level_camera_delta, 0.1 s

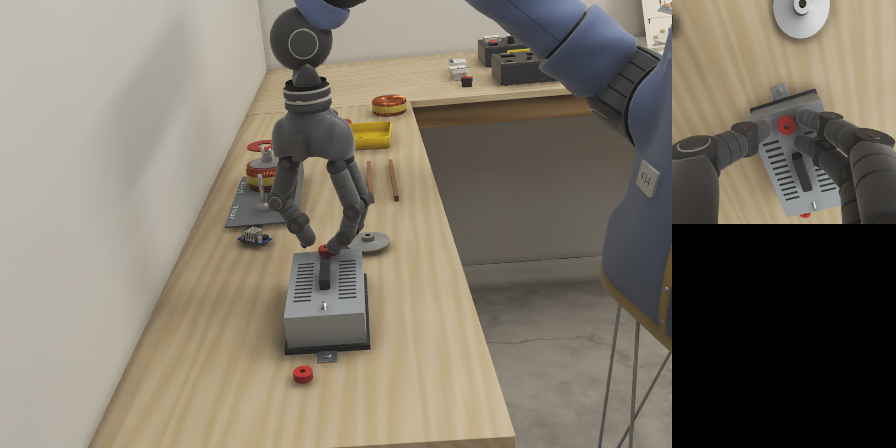R -55 412 911, 0 100 0, 93 -1 -37, 24, tips 0 -24 176, 15 22 178, -15 22 178. Camera 494, -4 40 92, 100 9 0

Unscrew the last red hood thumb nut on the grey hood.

R501500501500550500501t500500500i500501500m500501500
